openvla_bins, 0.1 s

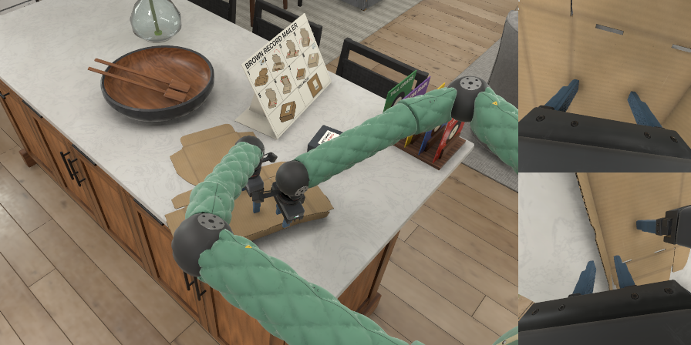R 68 128 1312, -8 54 84, -39 -79 48, 34. L -28 81 1458, 0 68 73, 40 67 -63, 89. Base. Camera 2049, 0 -68 -73

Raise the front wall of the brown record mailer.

128 134 136 136 126 130 79 122 119 114 128 128 128 209 128 128 128
